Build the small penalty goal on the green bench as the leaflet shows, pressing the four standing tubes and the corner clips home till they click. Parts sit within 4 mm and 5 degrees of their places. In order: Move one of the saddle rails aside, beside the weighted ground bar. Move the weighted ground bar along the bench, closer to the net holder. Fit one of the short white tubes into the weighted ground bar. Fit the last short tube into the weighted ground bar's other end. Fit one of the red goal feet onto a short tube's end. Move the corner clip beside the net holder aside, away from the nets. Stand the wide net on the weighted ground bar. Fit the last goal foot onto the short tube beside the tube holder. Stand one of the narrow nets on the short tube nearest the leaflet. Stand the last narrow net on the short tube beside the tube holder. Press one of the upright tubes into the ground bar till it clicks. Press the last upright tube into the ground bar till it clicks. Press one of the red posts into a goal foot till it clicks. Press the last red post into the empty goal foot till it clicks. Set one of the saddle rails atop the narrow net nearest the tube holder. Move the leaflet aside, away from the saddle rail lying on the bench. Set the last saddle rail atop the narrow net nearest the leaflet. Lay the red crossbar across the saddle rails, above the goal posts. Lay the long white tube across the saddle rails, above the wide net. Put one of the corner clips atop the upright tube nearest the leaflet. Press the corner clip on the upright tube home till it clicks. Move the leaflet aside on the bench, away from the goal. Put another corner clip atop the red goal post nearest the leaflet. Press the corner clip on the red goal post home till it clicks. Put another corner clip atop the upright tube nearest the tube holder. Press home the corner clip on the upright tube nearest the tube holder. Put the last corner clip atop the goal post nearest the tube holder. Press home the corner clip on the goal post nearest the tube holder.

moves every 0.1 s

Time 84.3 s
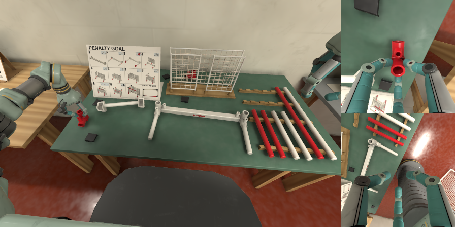C549 R591556318501600500482500402040t500472647i525514647m476514647e633518265 L383638371500600500422500437028t500521647i519489648m481489647e383572300 E505549

Lt500495497i493504496m505503497
Lt500492496i489506494m510506495
Lm510506495
Li490506495
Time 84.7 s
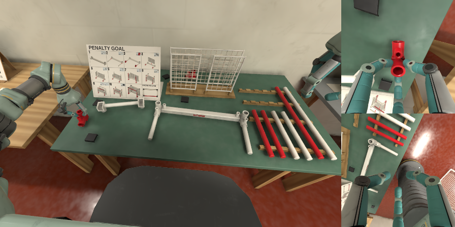C549 R591556318501600500482500402040t500472647i525514647m476514647e633518265 L383638371500600500422500438026t500521646i518489647m481489646e383572300 E505549

hold
hold
L501486498500502499500
L504476497500506499500
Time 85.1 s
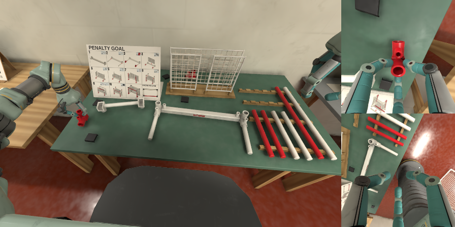C549 R591556318501600500482500402040t500472647i525514647m476514647e633518265 L384636371500600500421500438026t500521646i518490646m481489646e383572300 E505549

L511476494500519500500
L518486489500532500500
L524495486500542500500
R501499499 L526497485500545500500
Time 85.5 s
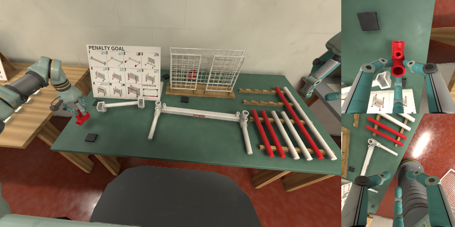C549 R591556318501600500482500402040t500472647i525514647m476514647e633518265 L390632368500600500404500473026t500521646i518490646m481489646e380569298 E505549

L527498486500547500500
L527498485500547500500
L527498485500547500500
L526498485499547500500
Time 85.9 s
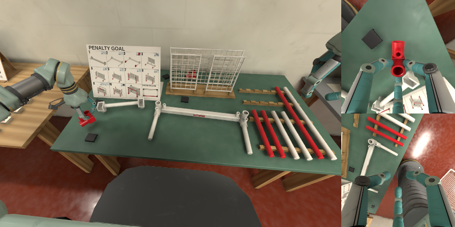C549 R592556318501600500482500402040t500472647i525514647m476514647e633518265 L399632363500600500404500529026t500521646i518490646m481489646e378567296 E505549

L526498485499547500500
L527498486500547499500
L527498485500547499500
L527498485500547499500
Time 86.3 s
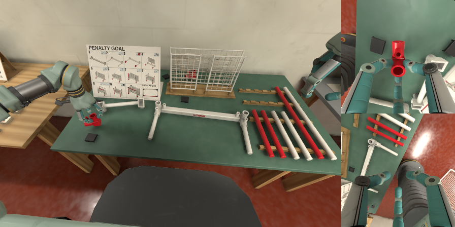C549 R592556318501600500482500402040t500472647i525514647m476514647e633518265 L409631358500600500436500577026t500521646i518490646m481489646e377566295 E505549

L526498485499547500500
L526498485500547500500
L527498486500547500500
L527498485500547499500
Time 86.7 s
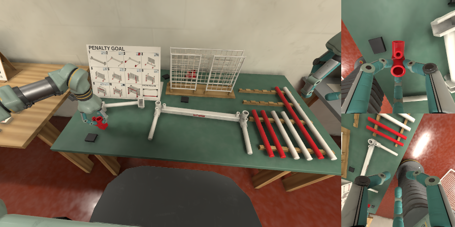C549 R592556318501600500482500402040t500472647i525514647m476514647e633518265 L418631353499600500489500599026t500521646i518490646m481489646e377564296 E505549

L527498485500547499500
L526498485500547500500
L525498486500547500500
L523498488500547500500
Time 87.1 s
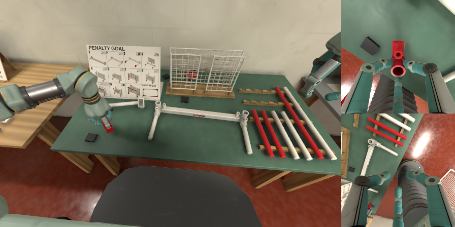C549 R592556318501600500482500402040t500472647i525514647m476514647e633518265 L427631348499600500545500589026t500521646i518490646m481489646e378563298 E505549

L521498489500547500500
L519499489500547500500
L518498490500548500500
L517498491499548499500
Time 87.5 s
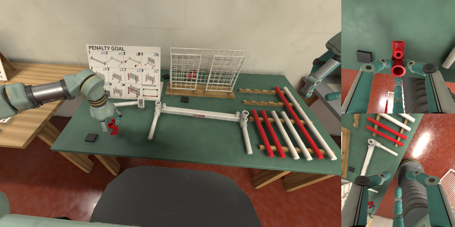C549 R592556318501600500482500402040t500472647i525514647m476514647e633518265 L434631345499600500587501550026t500521646i518490646m481489646e380561301 E505549

L516498491500547500500
L516499491500547500500
L516498491500547500500
L516498491500547500500
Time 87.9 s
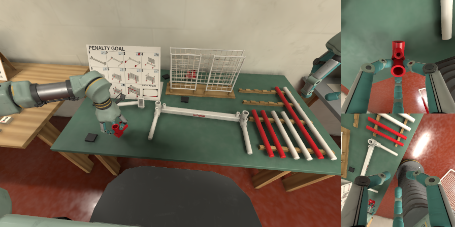C549 R591556318501600500482500402040t500472647i525514647m476514647e633518265 L440631342499600500600501494026t500521646i518490646m481489646e382558303 E505549

L516498491500547499500
L516498491500547499500
L516498491500547500500
L516498491500547500500
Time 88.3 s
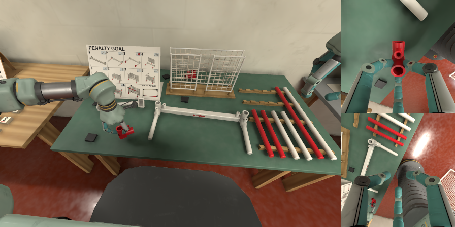C549 R591556318501600500482500402040t500472647i525514647m476514647e633518265 L445631340500600501584501446026t500521646i518490646m481489646e385556306 E505549

L516499490500547500500
L517498491500547500500
L516498491500548500500
L516498491500548500500
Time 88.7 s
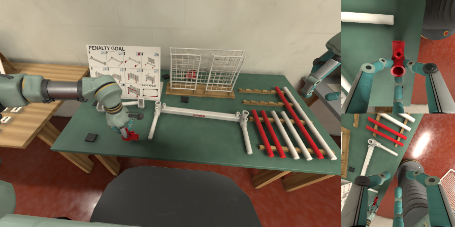C549 R591556318501600500482500402040t500472647i525514647m476514647e633518265 L451630337500600501534501406026t500521646i518490646m481489646e388553309 E505549

L516499491500547500500
L517499490500546500500
L519498489500543500500
L521498488499535500500
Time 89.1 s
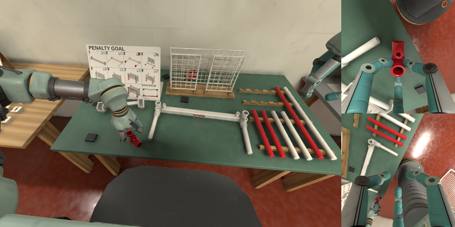C549 R591556318501600500482500402040t500472647i525514647m476514647e633518265 L458630333500600501480501402026t500521646i518490646m481489646e393550312 E505549

L519498488500509500500
L515498489500481500500
L511498490500460500500
L509498491500454499500
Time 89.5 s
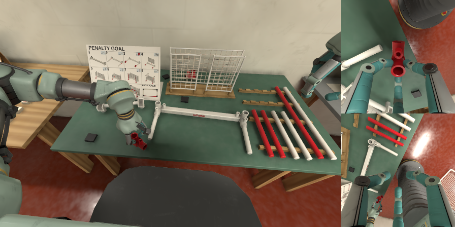C549 R591556318501600500482500402040t500472647i525514647m476514647e633518265 L463630330500600500501500400026t500521646i518490646m481489646e397551315 E505549

L508499492500452499500
L507499492500453500500
L508499492500453500500
L508498492500453500500
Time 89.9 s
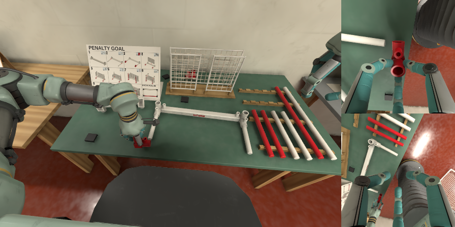C549 R591556318501600500482500402040t500472647i525514647m476514647e633518265 L466630327500600500549500413026t500521646i518490646m481489646e398556316 E505549

L508498492500452500500
L508498491500452500500
L508498491500453500500
L508499491500453500500
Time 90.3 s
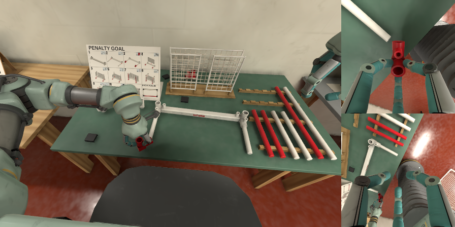C549 R591556318501600500482500402040t500472647i525514647m476514647e633518265 L469630324500600500592500461026t500521646i518490646m481489646e400561317 E505549

L508498492500453500500
L508499492500453500500
L508502492501454500500
L507507493501458500500
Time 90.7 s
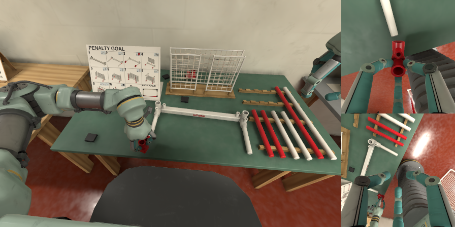C549 R591556318501600500482500402040t500472647i525514647m476514647e633518265 L472630322500600500600500510026t500521646i518490646m481489646e402567317 E505549

L505516495500471500500i491506496
L502523497500485500500
L500519498
hold
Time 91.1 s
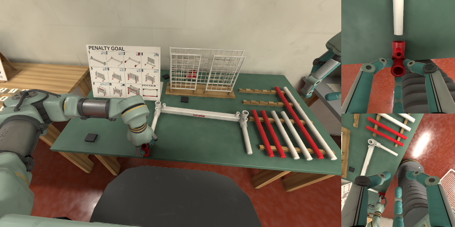C549 R591556318501600500482500402040t500472647i525514647m476514647e633518265 L473637321499600500594501535026t500521646i518490647m481489646e403573316 E505549

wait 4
L499499500
hold
L499500500
hold
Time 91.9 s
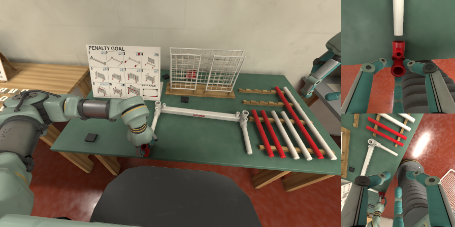C549 R591556318501600500482500402040t500472647i525514647m476514647e633518265 L473638321499600500594500535026t500521646i518490647m481489646e403574316 E505549

hold
hold
L500500503501498499500
L502501507501496499500
L502501509501496499500
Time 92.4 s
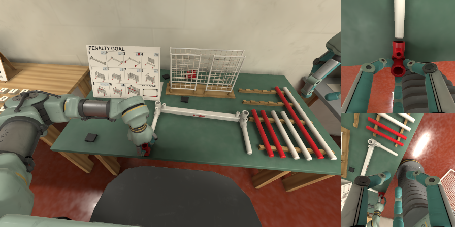C549 R591556318501600500482500402040t500472647i525514647m476514647e633518265 L473638323500600501593500538026t500521646i518490647m481489646e403574316 E505549

L502500509
L501499508
L501499507
L500499505
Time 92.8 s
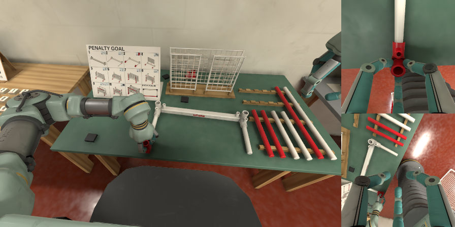C549 R591556318501600500482500402040t500472647i525514647m476514647e633518265 L474638326500600501592499539026t500521646i518490647m481489646e404574317 E505549

hold
hold
hold
Lt500494498i492503497m507504497
Lt500498499i497501499m502501499
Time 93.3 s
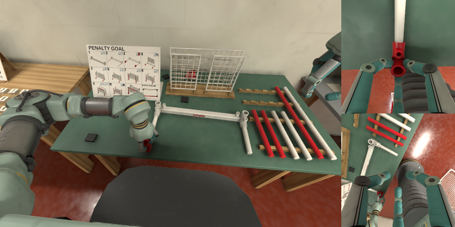C549 R591556318501600500482500402040t500472647i525514647m476514647e633518265 L474638327500600501592499539026t500521646i518490647m481489646e404574317 E505549

Lt500501500i501500500m499500500
Lt500502500i502499500m498499500
Lt500503500i503499500m497499500
Lt500504500i504498500m497498500
Lt500511500i509494500m491495500
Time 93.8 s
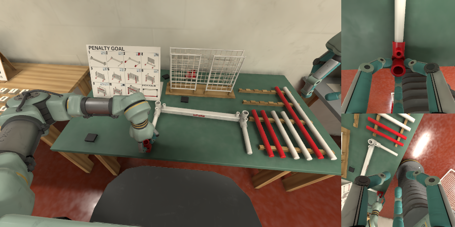C549 R591556318501600500482500402040t500472647i525514647m476514647e633518265 L474638327500600501592499539032t500524647i521489647m479488646e404574317 E505549

Lm493495500
Lm494496500
hold
hold
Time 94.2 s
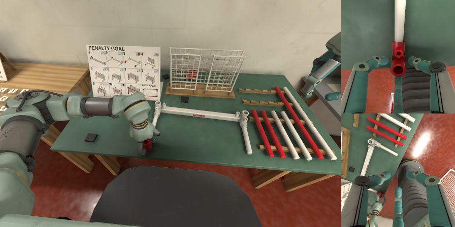C549 R591556318501600500482500402040t500472647i525514647m476514647e633518265 L474638327500600501592499539052t500534647i529483647m471483646e404574317 E505549

hold
L500500499
L499507500
L499515502499500501500
L499520503
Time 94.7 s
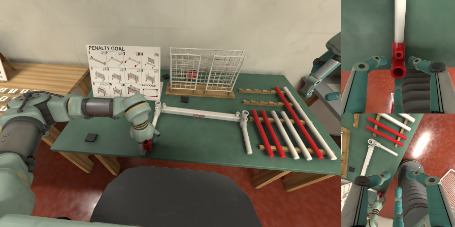C549 R591556318501600500482500402040t500472647i525514647m476514647e633518265 L474641327500600501592500539052t500534647i529483647m470483646e404575317 E505549

L500520505e506515498
L501513508
L501506511
L501500513
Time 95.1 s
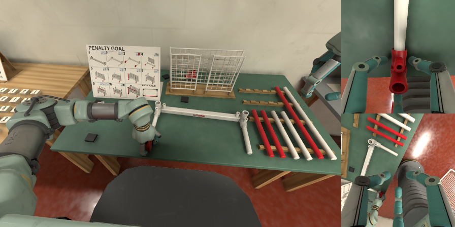C549 R591556318501600500482500402040t500472647i525514647m476514647e633518265 L474646329499600500592501539052t500534647i529483647m470483646e406579316 E505549

L501498514
L501498514
L502499513
L501499508
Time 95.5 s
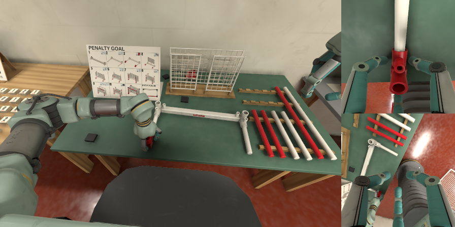C549 R591556318501600500482500402040t500472647i525514647m476514647e633518265 L475646334499600500592501539053t500534647i529483647m470483646e407578317 E505549

hold
hold
L499499499
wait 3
L499490497t500505500i505497500m496498500
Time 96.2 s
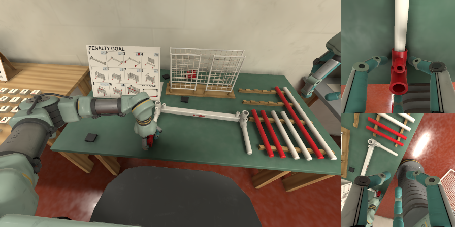C549 R591556318501600500482500402040t500472647i525514647m476514647e633518265 L475646336499600500592500539052t500534647i529483647m470483646e408578317 E505549

L499479495
L499465495m496498500
L500459499501499499500t500502500
L508462513504495498500
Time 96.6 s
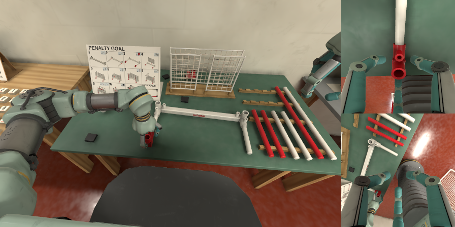C549 R591556318501600500482500402040t500472647i525514647m476514647e633518265 L475637335500600501592500539062t500539647i534480647m466481646e407573318 E505549

L518472529508490496500
L529485545513485494500
L535494554516482492500
L538499558517480490500
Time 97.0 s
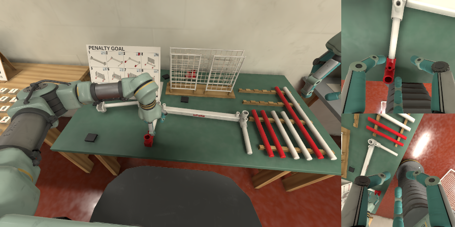C549 R591556318501600500482500402040t500472647i525514647m476514647e633518265 L484630349505599514585489552063t500540647i534480647m466480646e413570322 E505549

L538501559518480489500
L538501560518480488500e533507509
L538501560517481487500e535500510
L537501559517481486500e536496510
